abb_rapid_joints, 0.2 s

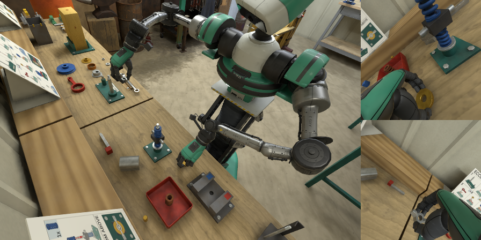R joints 64 92 -53 123 72 -66 40, 451 -366 252, -1 0 -100, 100 -9 -1, 16, tips 15 29 124, 24 59 126, 6 61 125, -10 43 56, -22 42 51. L joints 73 37 -104 116 23 -72 92, 417 38 15, 0 0 -100, -100 9 0, 42, tips 15 -15 124, 24 -72 125, 6 -72 125, -10 -40 62, -21 -40 56. Torso joints 287. Camera 780 274 755, -52 -43 -74, -72 69 10
T_ROB_R: MoveAbsJ [64.0,92.2,-52.6,122.6,72.0,-66.2,40.0], vmax, fine, tool0;
T_ROB_R: g_MoveTo 15.7;
T_ROB_R: Set_thumb [14.7,29.1,124.0];
T_ROB_R: Set_index [23.6,58.9,125.7];
T_ROB_R: Set_middle [5.6,60.7,125.0];
T_ROB_R: Set_ring [-9.9,43.4,55.6];
T_ROB_R: Set_little [-21.9,42.1,50.8];
T_ROB_L: MoveAbsJ [73.0,36.8,-103.8,116.3,23.3,-72.2,91.7], vmax, fine, tool0;
T_ROB_L: g_MoveTo 41.7;
T_ROB_L: Set_thumb [15.2,-15.3,124.4];
T_ROB_L: Set_index [24.1,-71.8,125.2];
T_ROB_L: Set_middle [6.4,-72.2,125.3];
T_ROB_L: Set_ring [-9.7,-39.9,62.1];
T_ROB_L: Set_little [-20.8,-39.9,56.2];
Set_torso [287.5];

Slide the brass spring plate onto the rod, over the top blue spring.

T_ROB_R: MoveAbsJ [64.0,92.2,-52.6,122.7,72.1,-66.2,40.0], vmax, fine, tool0;
T_ROB_R: g_MoveTo 0.6;
T_ROB_R: Set_thumb [16.9,48.8,118.0];
T_ROB_R: Set_index [21.5,47.9,121.6];
T_ROB_R: Set_middle [5.2,52.1,121.1];
T_ROB_R: Set_ring [-10.0,43.6,55.4];
T_ROB_R: Set_little [-21.5,42.1,50.8];
T_ROB_L: MoveAbsJ [74.3,37.4,-102.3,118.2,25.4,-73.8,90.7], vmax, fine, tool0;
T_ROB_L: g_MoveTo 26.6;
T_ROB_L: Set_thumb [16.1,-30.0,122.5];
T_ROB_L: Set_index [23.0,-62.2,123.5];
T_ROB_L: Set_middle [6.3,-63.6,123.4];
T_ROB_L: Set_ring [-9.7,-39.9,59.1];
T_ROB_L: Set_little [-20.8,-39.9,54.2];
